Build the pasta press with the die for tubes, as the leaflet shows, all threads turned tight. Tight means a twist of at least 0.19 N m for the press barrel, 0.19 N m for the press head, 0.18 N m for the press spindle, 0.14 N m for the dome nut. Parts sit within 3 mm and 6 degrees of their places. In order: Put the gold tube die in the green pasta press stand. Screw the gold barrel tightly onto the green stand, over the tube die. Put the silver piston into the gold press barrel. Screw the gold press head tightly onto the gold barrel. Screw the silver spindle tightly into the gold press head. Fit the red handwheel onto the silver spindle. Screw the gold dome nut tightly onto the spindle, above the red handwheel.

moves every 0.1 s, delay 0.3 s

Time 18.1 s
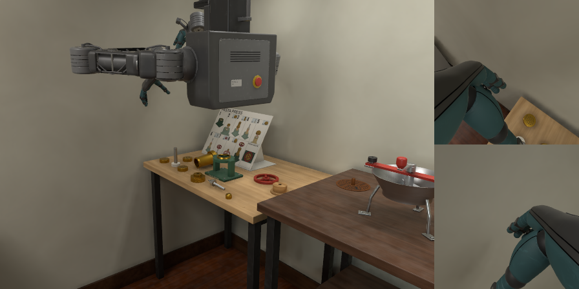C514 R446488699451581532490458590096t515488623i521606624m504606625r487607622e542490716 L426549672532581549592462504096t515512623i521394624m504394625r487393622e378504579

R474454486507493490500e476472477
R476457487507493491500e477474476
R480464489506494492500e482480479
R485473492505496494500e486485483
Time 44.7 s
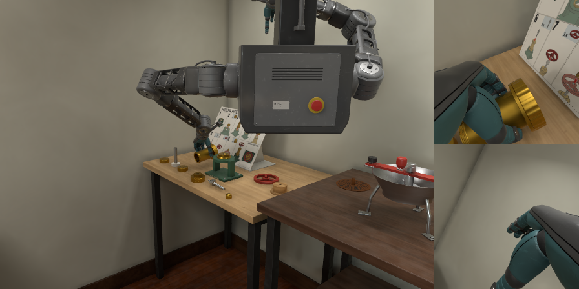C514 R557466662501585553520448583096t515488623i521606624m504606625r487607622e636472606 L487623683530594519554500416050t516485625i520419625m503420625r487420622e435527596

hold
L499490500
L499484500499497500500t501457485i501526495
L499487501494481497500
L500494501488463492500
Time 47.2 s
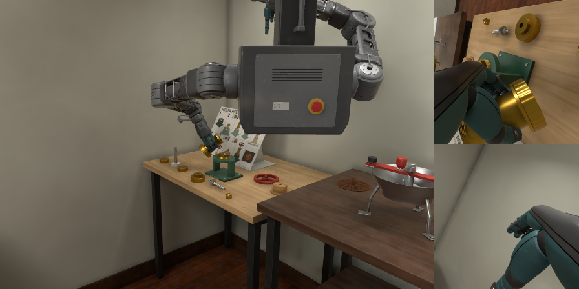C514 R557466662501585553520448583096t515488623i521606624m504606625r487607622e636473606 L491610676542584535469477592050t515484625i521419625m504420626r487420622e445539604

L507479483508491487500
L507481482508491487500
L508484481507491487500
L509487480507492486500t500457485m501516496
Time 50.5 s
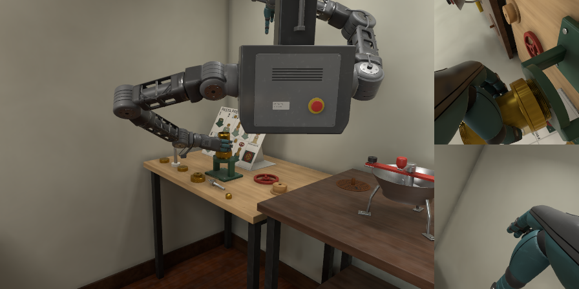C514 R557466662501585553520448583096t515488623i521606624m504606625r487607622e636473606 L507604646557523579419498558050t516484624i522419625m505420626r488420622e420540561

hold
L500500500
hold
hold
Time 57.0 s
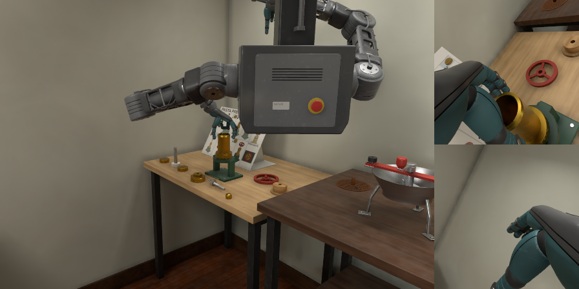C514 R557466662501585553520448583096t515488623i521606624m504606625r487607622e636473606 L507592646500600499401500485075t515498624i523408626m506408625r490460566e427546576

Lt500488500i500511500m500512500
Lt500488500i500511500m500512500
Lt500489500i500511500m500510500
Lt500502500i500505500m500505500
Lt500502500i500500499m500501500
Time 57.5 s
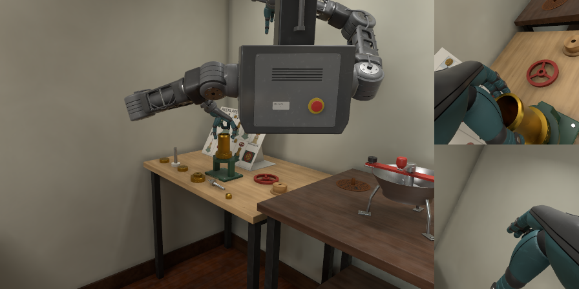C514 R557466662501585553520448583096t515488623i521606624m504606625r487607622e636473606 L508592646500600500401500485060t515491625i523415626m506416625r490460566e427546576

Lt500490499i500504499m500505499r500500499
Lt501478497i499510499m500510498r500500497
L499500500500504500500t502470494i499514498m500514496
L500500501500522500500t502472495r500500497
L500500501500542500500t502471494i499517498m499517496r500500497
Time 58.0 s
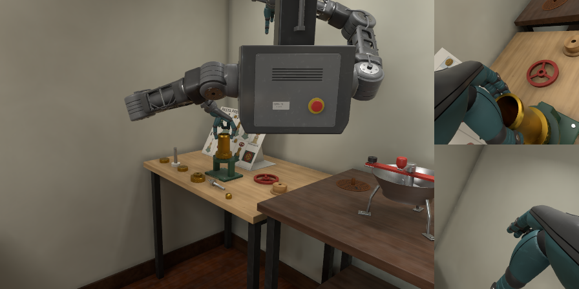C514 R557466662501585553520448583096t515488623i521606624m504606625r487607622e636473606 L508592646501600500401501485054t515489625i524420625m506421625r490460566e427546576

L500500500500551500500
L500500500500553501500r500500497
L500500500500553501500i498516497r500499497
L500500500500553500500e529491536
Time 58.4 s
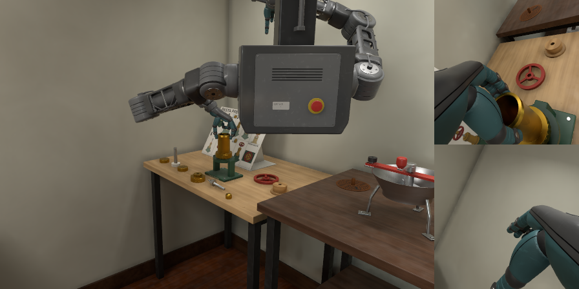C514 R557466662501585553520448583096t515488623i521606624m504606625r487607622e636473606 L508592646501600500401501516050t516486624i524421625m506421625r490460562e431549583

L500500500501553500500t501471494m500515496r500499497e523474535
L500500501501553501500e520462533
L500500501501553501500t499471494i499514497m501514496r500499498e520457530
L500500501501553501500e520456525
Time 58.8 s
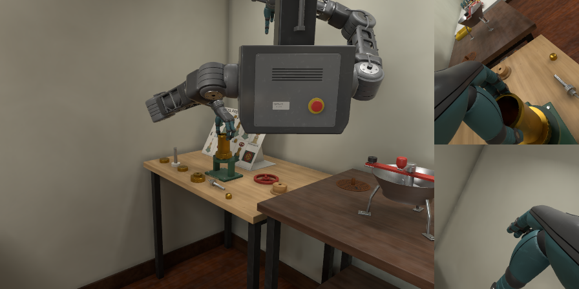C514 R557466662501585553520448583096t515488623i521606624m504606625r487607622e636473606 L508592646502600500442501582050t516487625i523422625m505423625r490459559e444550598

L500500501501553500500e519454520
L501500501501553500500e519450517
L501500501501553500500e520448512
L500500500501554500500e515457506
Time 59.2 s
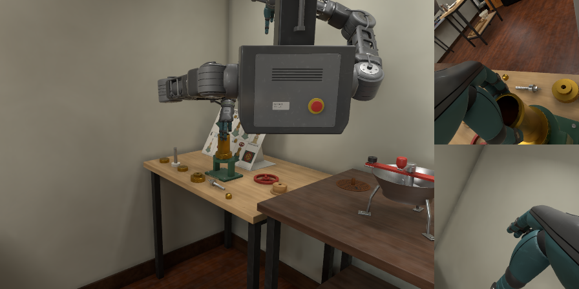C514 R557466662501585553520448583096t515488623i521606624m504606625r487607622e636473606 L507592646501600500518500598050t516487625i523422625m506422625r490458556e452533611

L500500500501554500500
L501500500500553500500
L501500500500553500500e489485492
L500500500500553500500
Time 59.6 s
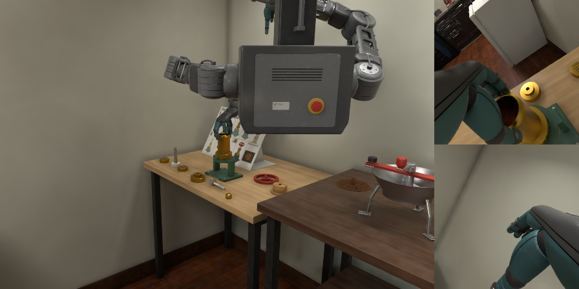C514 R557466662501585553520448583096t515488623i521606624m504606625r487607622e636473606 L507592646500600499583500556050t515487625i524422625m506422625r490458556e460513616

L500500499500553499500
L500500499500553499500
L500500499500553500500
L500500499500549500500e460508469
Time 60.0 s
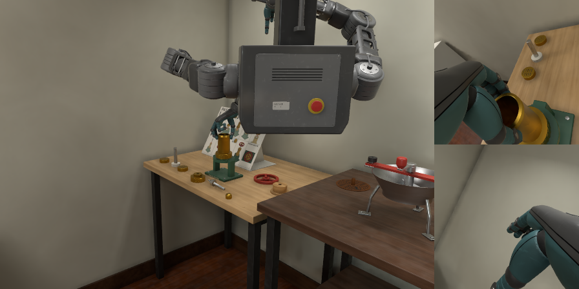C514 R557466662501585553520448583096t515488623i521606624m504606625r487607622e636473606 L507592647500600499598500480050t515487625i524422625m507422625r490458556e456506613

L500500499500530500500
L500500499500511499500
hold
hold
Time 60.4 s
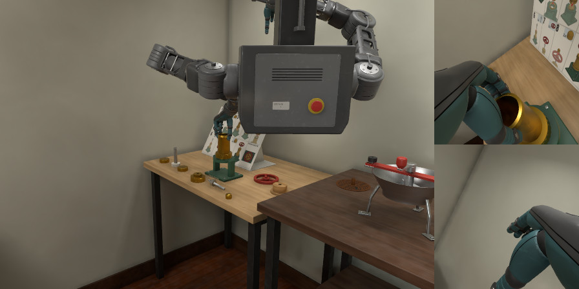C514 R557466662501585553520448583096t515488623i521606624m504606625r487607622e636473606 L507592647500600499556500417050t515487625i524422625m507422625r490458556e442505602

Lt501478496i499511498m499511497
Lt500493499i500504499m500504499
Lt500501500i500499500m500499500
Lt500503500i500497500m500497500
L500500499500499500500t500505500i500496500m500496500
Lt500508500i500491500m500492500r500501504
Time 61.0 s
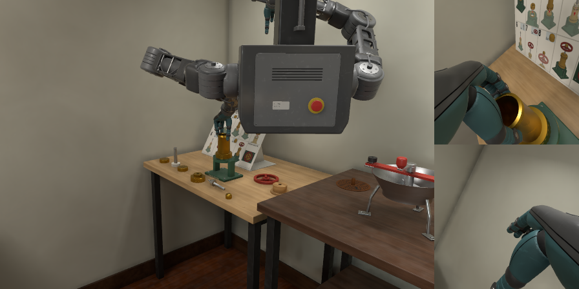C514 R557466662501585553520448583096t515488623i521606624m504606625r487607622e636472606 L507592646500600500547500412051t515487624i524421625m506421625r490458556e439506600

L500500500t500505500i500493500r500502506
Lt500502500i500497500m500496500r500502507
L499500501500496500500r500501505
L499500500500478500500r500500504
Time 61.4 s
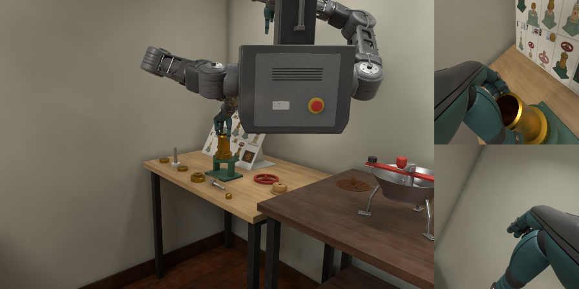C514 R557466662501585553520448583096t515488623i521606624m504606625r487607622e636472606 L507592646500600500548500412061t515492624i524416625m506416626r490458557e439506600

L500499500500458500500
L502499500500448499500
L501500500499446500500
L500500499499447500500e528504519
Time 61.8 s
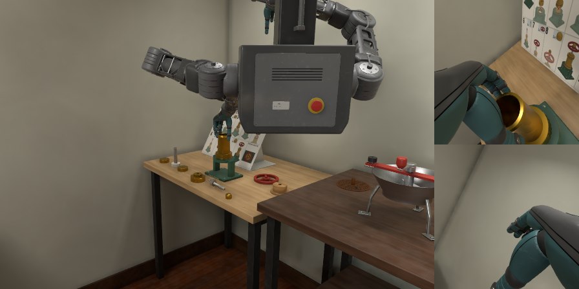C514 R557466662501585553520448583096t515488623i521606624m504606625r487607622e636472606 L507592646500600499559499420067t515494624i524413625m506412626r490460564e442507602

L501499499500448500500
L501499500500447500500
L500501500499447500500
L500500500499447500500
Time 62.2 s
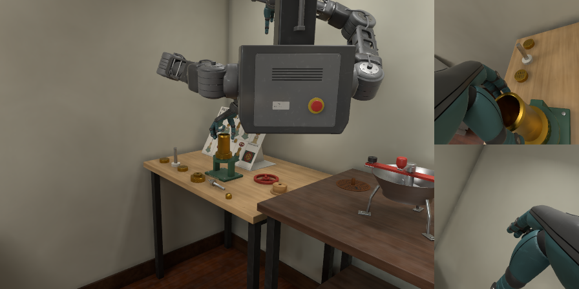C514 R557466662501585553520448583096t515488623i521606624m504606625r487607622e636473606 L507592646501600499599499485067t515494624i524413625m506412626r490460566e454510612

L500500500500448500500
L500500500500448500500e494507497
L500500500500447500500
L500500501500447500500
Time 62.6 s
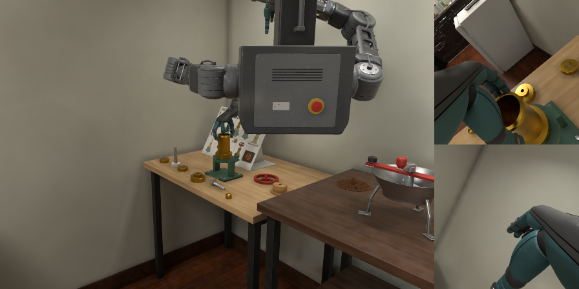C514 R557466662501585553520448583096t515488623i521606624m504606625r487607622e636473606 L508592646501600500580499560067t515494624i524413625m506412626r490460566e458516615

L499500500499447499500
L499500500499447499500
L499500500500448500500
L500500500500448500500e468498473
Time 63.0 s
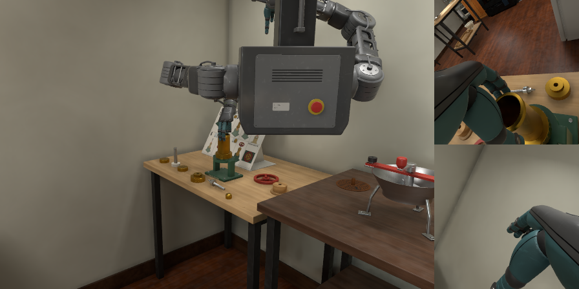C514 R557466662501585553520448583096t515488623i521606624m504606625r487607622e636473606 L508592646500600500513499599067t515494624i524413625m506412626r490460566e453520612

L500500500500447499500
L499500501500447499500
L499501500500448500500
L499500499500449500500
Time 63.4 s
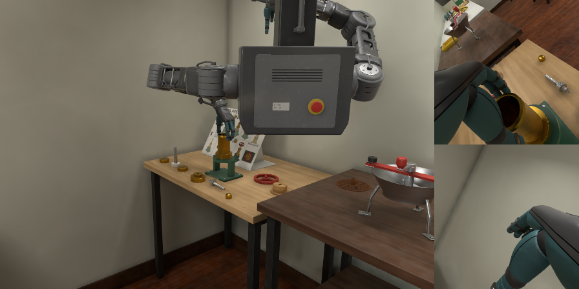C514 R557466662501585553520448583096t515488623i521606624m504606625r487607622e636473606 L508592646500600500438500579067t515494624i524413625m506412626r490460566e441521603

L500500499500450499500
L500500499500456499500
L500501499500462500500
L500500500500466500500
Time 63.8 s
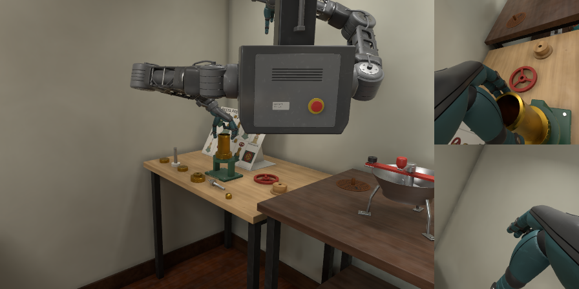C514 R557466662501585553520448583096t515488623i521606624m504606625r487607622e636473606 L507592647500600500401500512067t515494624i524413625m506412626r490460566e428520588

L501500500500478499500e495495490
L501500499500491499500
hold
Lt500497500i500505501m500504500
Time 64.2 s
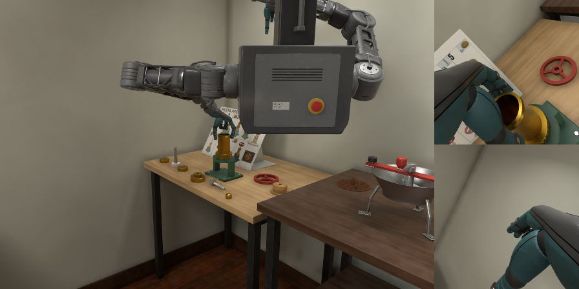C514 R557466662501585553520448583096t515488623i521606624m504606625r487607622e636473606 L507592647500600500411500454067t515494624i524413625m506412626r490460566e423519578

Lt500488500i500511501m500512500
Lt500493500i500507500m500508500
Lt500494499m500503499
Lt501484498i499507499m500506498r500500497
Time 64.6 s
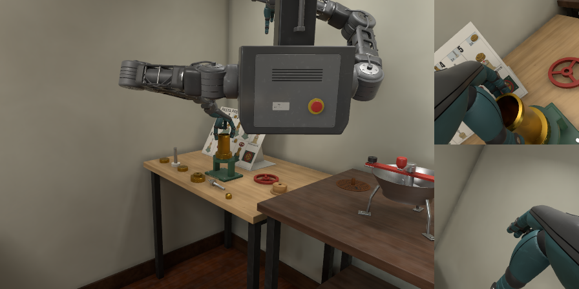C514 R557466662501585553520448583096t515488623i521606624m504606625r487607622e636473606 L507592646501600500415500447066t515494624i524414625m506413626r490460566e422518577

Lt502473495i498513498m500511497
L500500501500501500500t502472495i498514498m499513497r500500497
L500500501500511501500t502471494i498517498m499515497r500500497
L499500501500524501500
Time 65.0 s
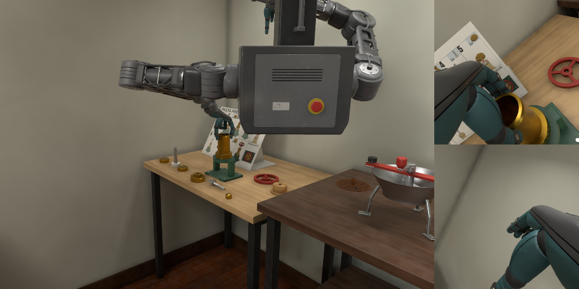C514 R557466662501585553520448583096t515488623i521606624m504606625r487607622e636473606 L507592646501600500415500447052t515487624i524420625m506419625r490460565e422518577

L500500501500532500500r500500497
L499500500500538500500t500471493i499516497r500499497
L499500500500545500500
L500501501500549500500t499471493r500499497
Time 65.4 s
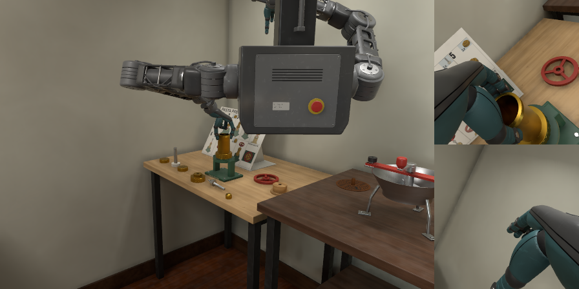C514 R557466662501585553520448583096t515488623i521606624m504606625r487607622e636473606 L507592646500600500407500462050t517486624i523421626m506421625r490459561e423518579

L500500501500551500500
L500500500500552500500
L500500500500552500500r500499499
L501500501500552501500
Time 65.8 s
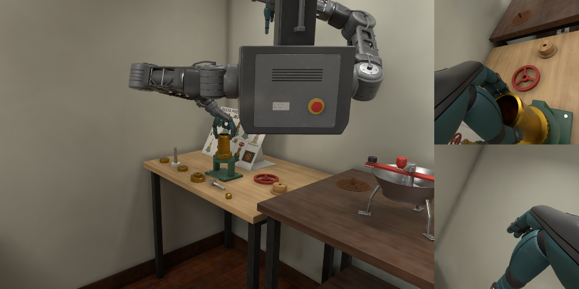C514 R557466662501585553520448583096t515488623i521606624m504606625r487607622e636473606 L507592646500600500403500525050t516486624i524421625m506421625r490458558e430521590

L501501500501552501500t501472494i499515498r500499499
L501500500501552501500e531494525
L501500500500552501500t500473495m500513497
L501501500500552501500i498514498
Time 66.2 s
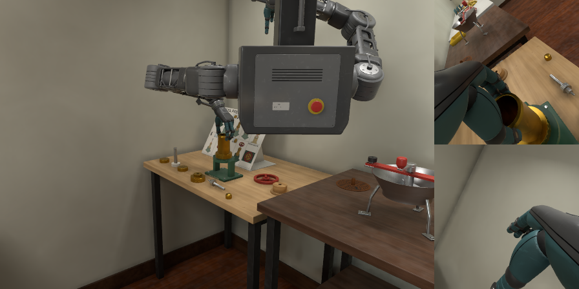C514 R557466662501585553520448583096t515488623i521606624m504606625r487607622e636473606 L507592646501600500448501585050t515486624i524421625m506421625r490457556e442522604

L501501500501552501500t500474495i498513498m500512497e524482514
L501500500501552501500t500475495e520474510
L501500500501552501500
L501500499501552501500t500472494i499514498m500513497e507485502
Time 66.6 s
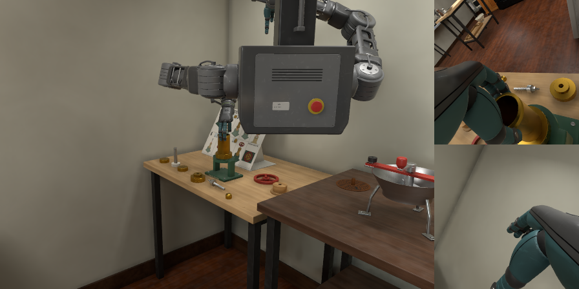C514 R557466662501585553520448583096t515488623i521606624m504606625r487607622e636473606 L507592646502600499522500598050t515486624i524421626m506421625r490457555e454520613

L501500499501552500500t500471493i499515497
L500501499500552500500t500470493m500514496
L500500499501552500500
L500500499501552500500m500513497e486484489
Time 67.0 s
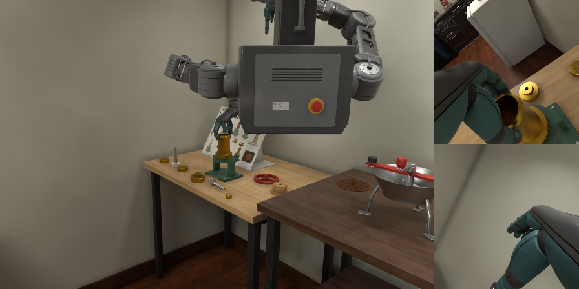C514 R557466662501585553520448583096t515488623i521606624m504606625r487607622e636473606 L507592647501600499584500555050t515486624i524421626m506421625r490457555e460512616

L500501499501552500500e479489485
L500500500501552500500
L500500499501552500500t502471494i498514498
L500500499501539500500
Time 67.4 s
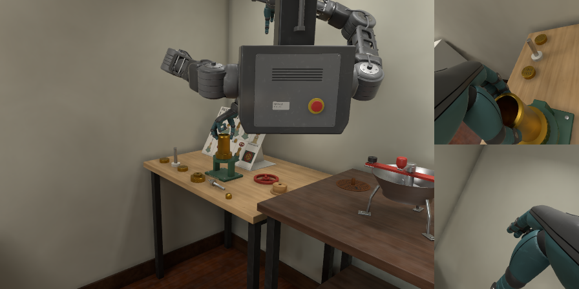C514 R557466662501585553520448583096t515488623i521606624m504606625r487607622e636473606 L507592647500600499598499481050t515486624i524422625m506421625r490457555e456506613

L500500499500519500500
hold
hold
hold
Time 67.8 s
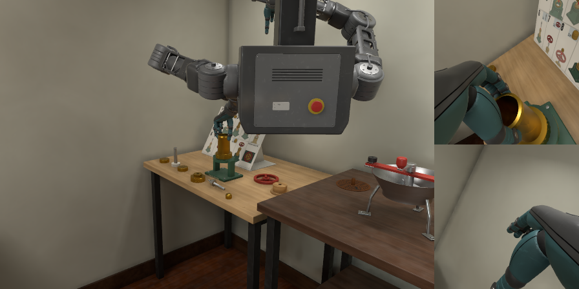C514 R557466662501585553520448583096t515488623i521606624m504606625r487607622e636473606 L507592646500600500563500423050t515486624i524422625m506421625r490457555e445503604

hold
Lt501480497i499510499m500509498
Lt500494500i500503500m500503500
Lt500501500i500499500m500499500
Lt500503500i500497500m500497500
Lt500506500i500495500m500495500r500500501
Lt500509500i499491500m500491500r500502505
Lt500506500i499494500m500494500r500503506
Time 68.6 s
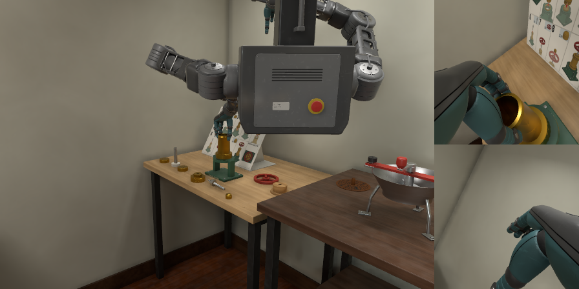C514 R557466662501585553520448583096t515488623i521606624m504606625r487607622e636473606 L507592646500600499560500420052t515488625i524421626m506420626r490457555e444503603

Lt500502500m500497500r500503507
L500500501500495500500t500499500m500501500r500501506
L500500501500476500500i500501500
L500499501500458500500t500499500
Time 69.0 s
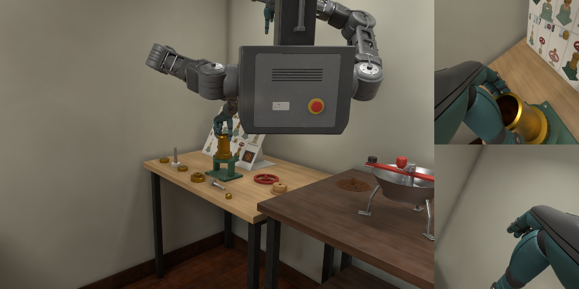C514 R557466662501585553520448583096t515488623i521606624m504606625r487607622e636473606 L507592646500600499560500420068t515495625i524412626m507412626r490459560e444503603

L501499501500450500500
L500499500500449500500r500500501e524510518
L500500500500449500500
L500500500500449500500e518505511
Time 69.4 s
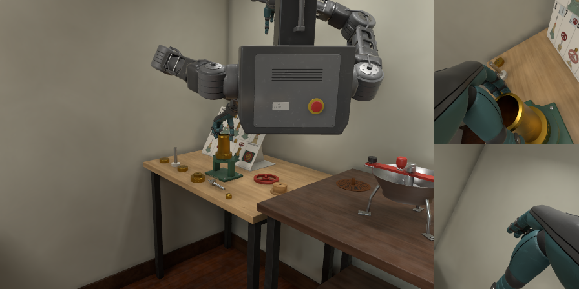C514 R557466662501585553520448583096t515488623i521606624m504606625r487607622e636473606 L507592647500600499583499444067t515494625i523413626m507413626r490460565e450505608

L500500500500449500500e515501508
L499499501500449500500
L499500500499449500500
L499501500499448500500
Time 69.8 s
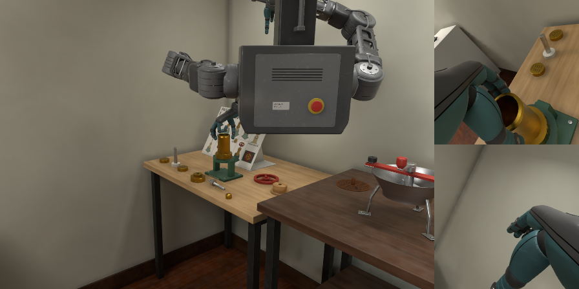C514 R557466662501585553520448583096t515488623i521606624m504606625r487607622e636473606 L507592646501600500599499517066t515494625i523413626m507413626r490460566e459509615

L500500500500449500500e489508495
L500500500500449500500
L499500500500449500500
L499501500500449500500
